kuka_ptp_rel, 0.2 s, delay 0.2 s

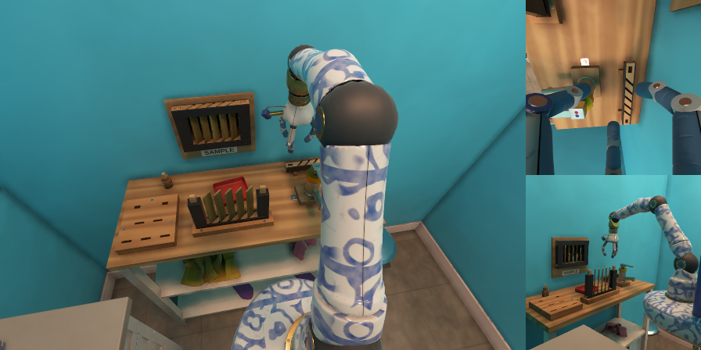R joints 7 28 0 79 -2 68 25, 586 -70 212, 8 -4 -100, 85 -52 9, 62, tips 0 -39 147, 34 19 147, -33 19 146. Torso joints 525. Base. Camera 18 137 708, 66 -12 -74, -18 -98 0

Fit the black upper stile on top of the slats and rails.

PTP_REL {A1 4.22, A2 6.45, A3 1.91, A4 -9.92, A5 -0.37, A6 3.21, A7 -13.63}
GRIP(61.9)
